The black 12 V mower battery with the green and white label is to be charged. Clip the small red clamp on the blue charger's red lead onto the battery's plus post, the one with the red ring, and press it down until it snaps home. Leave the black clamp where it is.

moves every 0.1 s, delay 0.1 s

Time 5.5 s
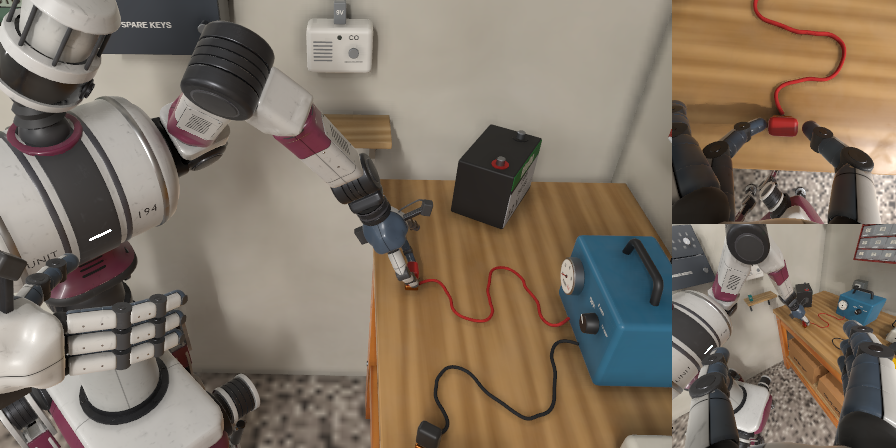C539 R446606352548528583586503449126t500425645i523574647m500574647r477574647e340595322 L538691452548587499497500400038t500529645i523398629m500473647r477398629e468580423

Lt500495500m500505500
Lt500495500m500499500
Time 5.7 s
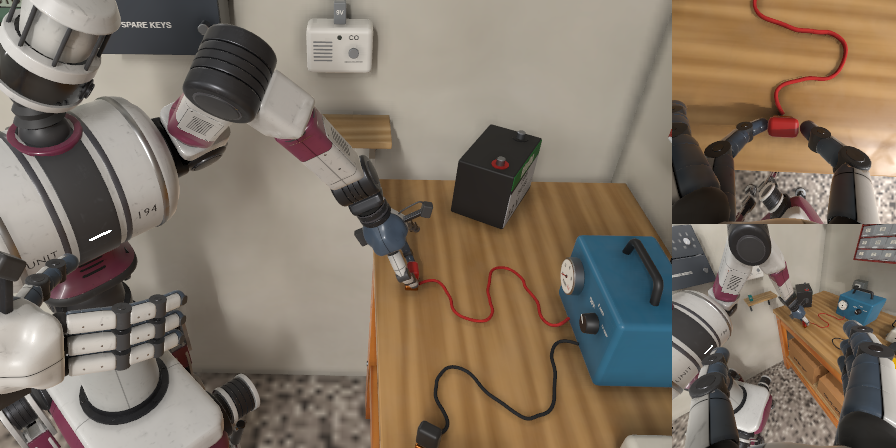C539 R446606352548528583586503449126t500425645i523574647m500574647r477574647e340595322 L538692452549587499497500400033t500527645i523398629m500476647r477398629e468580423

Lt500499500m500501500
Lt500491497i500502502m500517494r500502502
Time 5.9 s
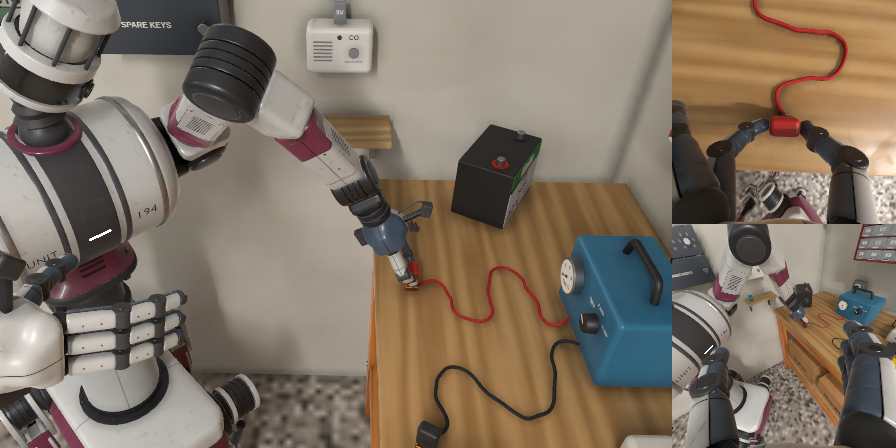C539 R446606352548528583586503449126t500425645i523574647m500574647r477574647e340595322 L538692452549587499497500400032t500525645i523398629m500475647r477398629e468580423

Lt500481493i500505504m500533486r500505504
Lt500474489i500506505m500540479r500506505
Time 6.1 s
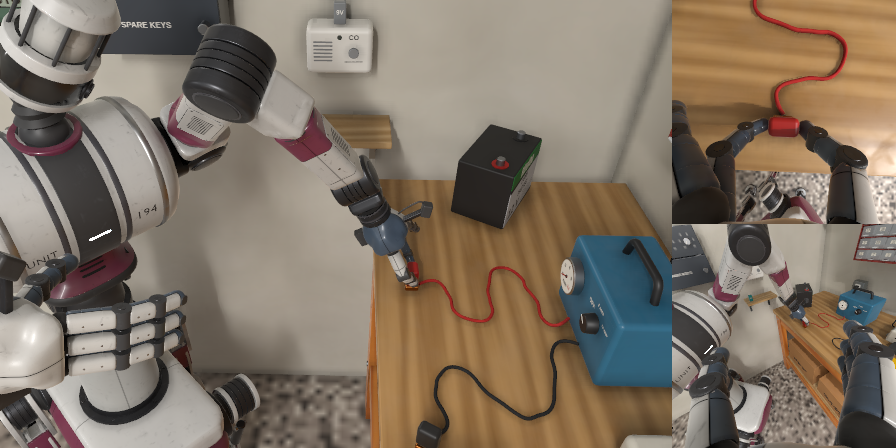C539 R446606352548528583586503449126t500425645i523574647m500574647r477574647e340595322 L538692452549587499497500400029t500524645i523399630m500478646r477399630e468580423

Li500506505m500538480r500506505
Lt500473488i500506505m500538479r500506505
